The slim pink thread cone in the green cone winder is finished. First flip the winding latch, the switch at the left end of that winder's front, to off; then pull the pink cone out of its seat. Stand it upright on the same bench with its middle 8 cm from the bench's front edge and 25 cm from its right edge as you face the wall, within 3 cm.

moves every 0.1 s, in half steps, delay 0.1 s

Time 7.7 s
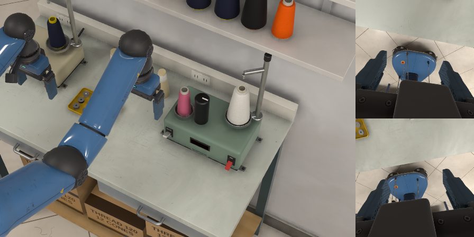C554 R474805483500600500587500451094e437771416 L401817509500600500587500451094e350782452

hold
R500504500 L500504500
R500516500e500518500 L500518500e500518500
R499534498e500536500 L499534498e500536500
R500546500e499544498 L499546498e499544498
R501548502e499542498 L501548502e499542498
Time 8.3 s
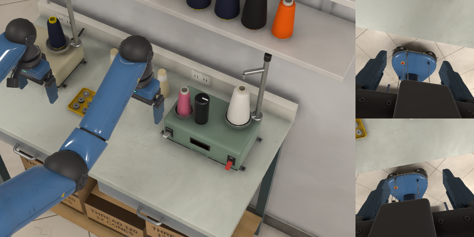C554 R474811482500600500587500451094e437775416 L401823509500600500587500451094e350786452

R500546500e499542498 L500546500e500542500
R499542498e499542498 L499540498e500542500
R499538498e500540500 L499538498e500540500
R499534498e500538500 L500534500e501538502
R500524500e502534503 L500524500e502536503
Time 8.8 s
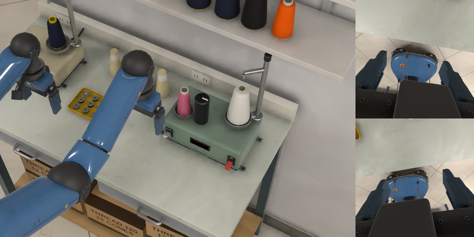C554 R474824483500600500587500451094e437788416 L401836509500600500587500451094e350800452

hold
hold
hold
hold
hold
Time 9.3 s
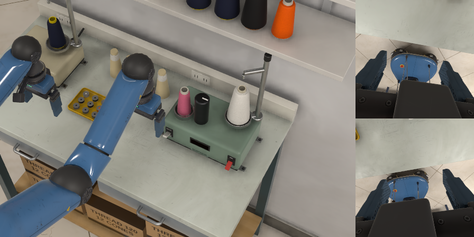C554 R474825483500600500587500451094e437790416 L401837509500600500587500451094e350802452

R506518510509500495460
R515538522519500489460
R519550526524500486460
R522554531528500484500
R523556533530500483460
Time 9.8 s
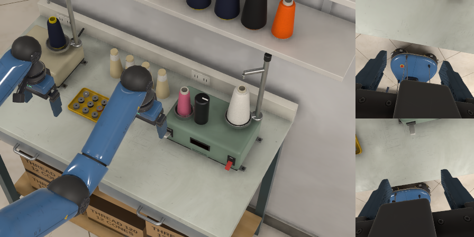C554 R478835489509598517587500451074e434798411 L401837509500600500587500451094e350802452

R523556533530500483460
R521554534531500485460
R520552532531500485460
R520546528526500485469
R517540522523500487500
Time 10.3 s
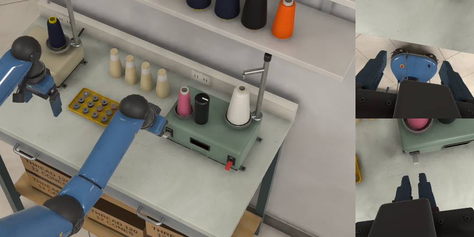C554 R484850497523588541587500451002e431806404 L401837509500600500587500451094e350802452

R514530517517500490500
R510524513514500492500
R507512508
R501504502
hold
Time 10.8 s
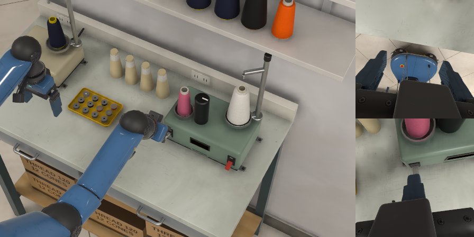C554 R486855500528582550587500451000e430808402 L401837509500600500587500451094e350802452

hold
R503518505
R508536509
R509542511
R506542510502500499500
R501540502
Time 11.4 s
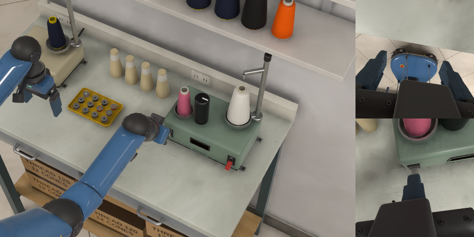C554 R488862502528582550587500451000e431805404 L401837509500600500587500451094e350802452

R497532495
R496526493
R499524498
R500512500
hold
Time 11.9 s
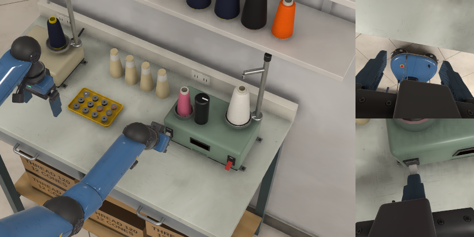C554 R487871502528582551587500451000e432805405 L401837509500600500587500451094e350802452

hold
hold
hold
R500500500
R500490500500500500540
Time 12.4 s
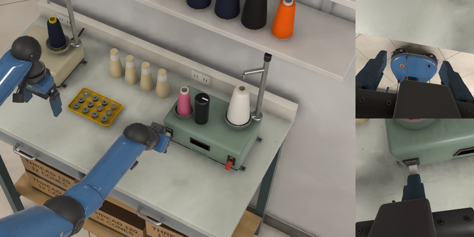C554 R487871502528582550587500451000e432805405 L401837509500600500587500451094e350802452

R500470500502500499500
R501450502505500497500
R505434504510500494500
R508426507514500492500
R515424510516500491500
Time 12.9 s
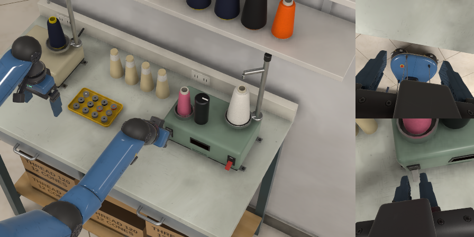C554 R488859503530578555587500451034e430809401 L401837509500600500587500451094e350802452

R520428514516500491500
R523436517514502492500
R523448517510502494500
R522456515510500494500
R519464512509500495500
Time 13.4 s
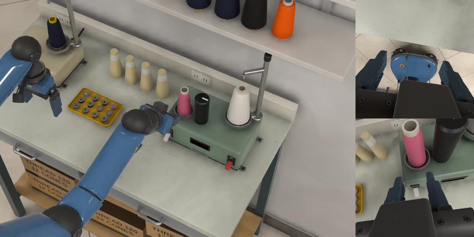C554 R493843506536569563587500451040e431808401 L401837509500600500587500451094e350802452

R514472508507500496500
R510482506
hold
hold
hold
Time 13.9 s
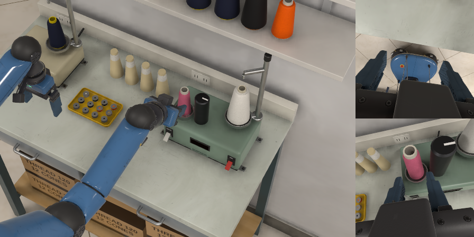C554 R497836508538564567587500451040e432807402 L401837509500600500587500451094e350802452

R507498517
R516498532
R519498538
R517500534
R517500530
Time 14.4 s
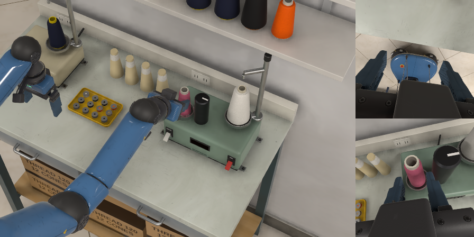C554 R500836515538564567587500451040e436799409 L401837509500600500587500451094e350802452

R513498523500498500460
R509498516
R506498510
R503498505
hold
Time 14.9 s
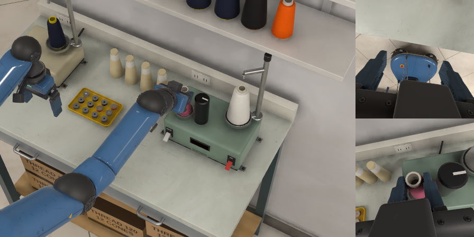C554 R503836520537564567587500452031e439792413 L401837509500600500587500451094e350802452

hold
hold
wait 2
R500486500
R500474500
R500466500502500499500
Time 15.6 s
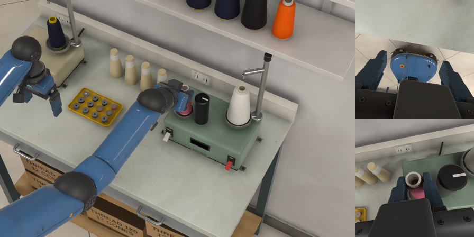C554 R503834520537564567587500452030e439792413 L401837509500600500587500451094e350802452

R499462498
R500466500
R500474500
R500484500
hold
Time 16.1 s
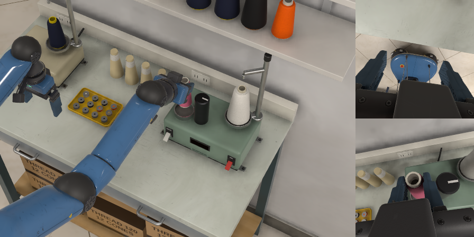C554 R503826520537564567587500452030e439793413 L401837509500600500587500451094e350802452

hold
R493500479
R483500454
R477500435
R474498423501502502500
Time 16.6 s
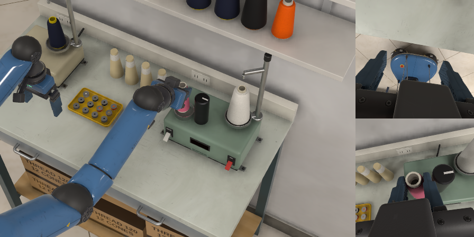C554 R501826514537564567587500452031e437798409 L401837509500600500587500451094e350802452

R471506413
R468514410500500500500
R468526410
R471538416
R474556425
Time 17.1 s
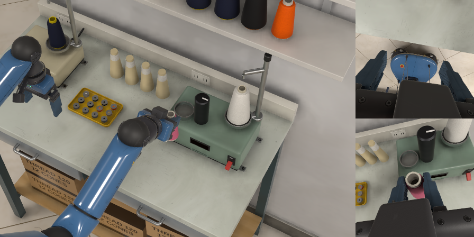C554 R492832488538564567587500451030e426818387 L401837509500600500587500451094e350802452

R477570435
R484576452
R490578466
R493572479
R495562487
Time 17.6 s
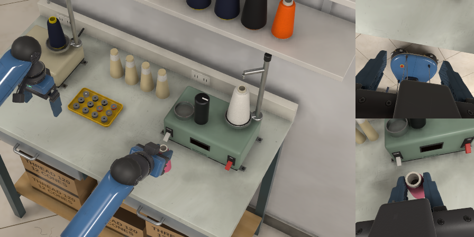C554 R488852476538564567587500451030e418825374 L401837509500600500587500451094e350802452

R496552493
R498542497
R499530498
R499520498
hold
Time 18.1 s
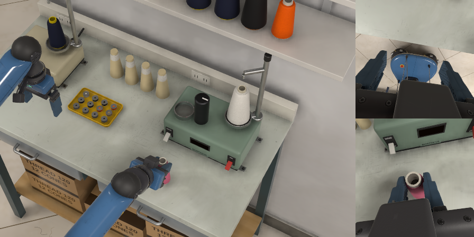C554 R487862475538564567587500451030e417825372 L401837509500600500587500451094e350802452

R500502500
hold
hold
R500502500500500500525
hold
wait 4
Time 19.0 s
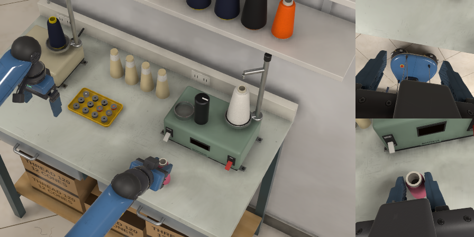C554 R487863475538564567587500451042e417825372 L401837509500600500587500451094e350802452

hold
hold
R498496497
R493484488
R487472477
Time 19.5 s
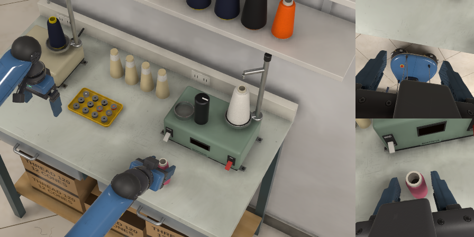C554 R487862475538564567587500451055e417825372 L401837509500600500587500451094e350802452

R481460467
R479450459
R478450457
R477452460
R479456466
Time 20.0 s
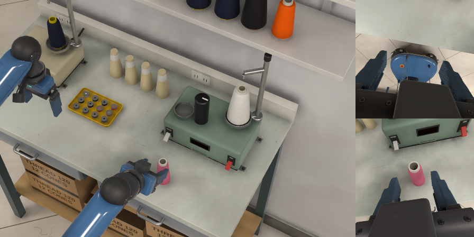C554 R482850465538564567587500451055e411828365 L401837509500600500587500451094e350802452

R484462472
R487470477
R489478481
R493488488
hold
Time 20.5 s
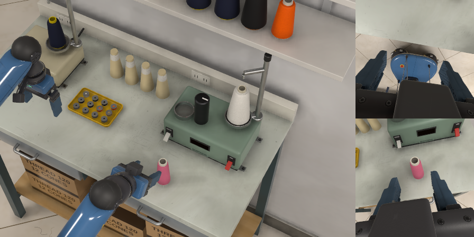C554 R477842458538564567587500451055e407829359 L401837509500600500587500451094e350802452

hold
hold
hold
hold
R500498500
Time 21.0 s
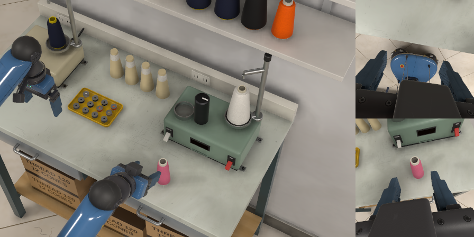C554 R478842458538564567587500451055e407829359 L401837509500600500587500451094e350802452

hold
hold
hold
hold
hold
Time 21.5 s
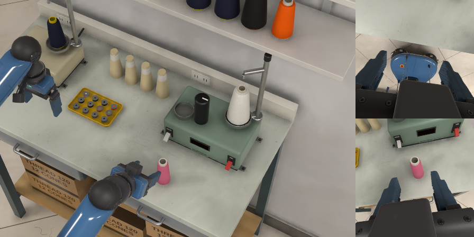C554 R478842458538564567587500451055e407829359 L401837509500600500587500451094e350802452

done
